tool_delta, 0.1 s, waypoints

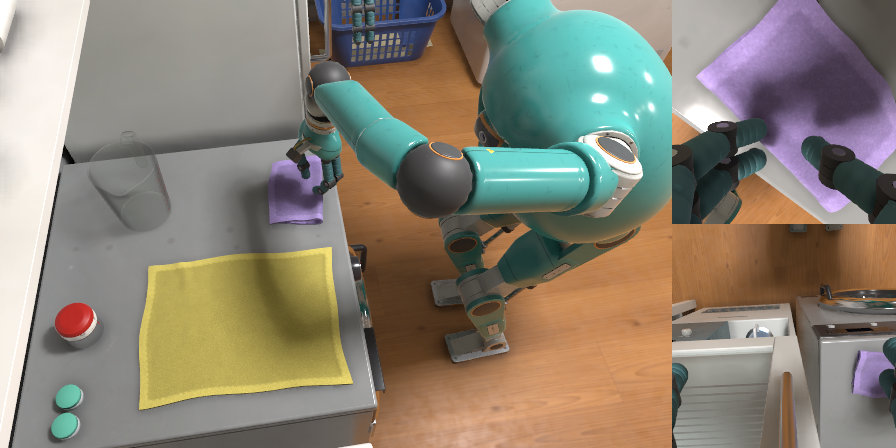R 36 625 915, 0 100 0, 14 0 -99, 126, tips 0 -75 146, 12 74 147, -12 74 147. L -49 828 670, -14 99 -5, -73 -7 68, 23, tips 0 20 145, 12 -19 146, -12 -19 147. Camera 1725, -1 83 56, 100 1 0

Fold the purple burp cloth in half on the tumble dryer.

R500500500 L496502500502497465501t500500500i500499500m500500500
